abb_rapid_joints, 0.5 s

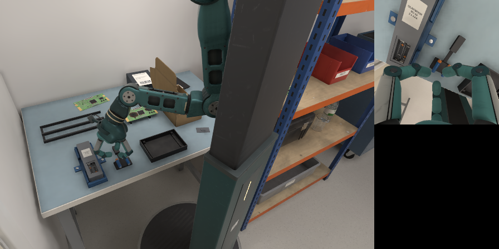R joints -41 -18 115 22 -63 144, 247 191 878, 0 0 -100, -30 -95 0, 26, tips 0 -21 136, 19 11 137, -19 11 136. Torso joints 812. Base. Camera -324 528 1555, 48 -61 -64, -75 -66 7
MoveAbsJ [-40.6,-18.3,115.4,22.2,-63.4,143.9], vmax, fine, tool0;
g_MoveTo 26.4;
Set_thumb [0.0,-21.4,136.4];
Set_index [18.7,10.8,136.6];
Set_middle [-18.6,10.7,136.4];
Set_torso [811.7];
Set_base [0.0,0.0,0.0];

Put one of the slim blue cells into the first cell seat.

MoveAbsJ [-40.7,-20.0,113.2,22.9,-59.8,142.3], vmax, fine, tool0;
g_MoveTo 26.6;
Set_index [18.8,11.1,136.7];
Set_middle [-18.1,10.3,137.1];
Set_base [-0.2,0.0,0.0];
